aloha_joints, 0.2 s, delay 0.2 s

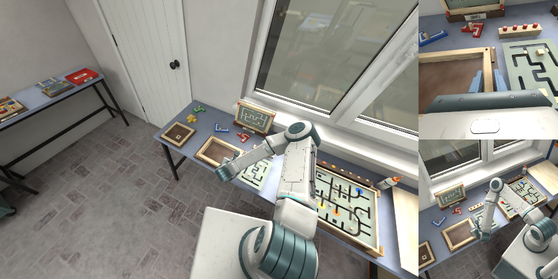R joints 17 83 47 128 33 -95 147, 510 114 29, 75 -26 -61, -34 -94 -1, 26. Torso joints 570. Base. Camera -2 167 826, 62 14 -78, 22 -98 0
[0.299, 1.454, 0.827, 2.232, 0.568, -1.653, 2.557, 0.23, 0.570, 0.000, 0.000, 0.000]

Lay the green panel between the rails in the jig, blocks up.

[0.318, 1.418, 0.851, 2.264, 0.592, -1.653, 2.547, 0.23, 0.570, 0.000, 0.000, -0.001]
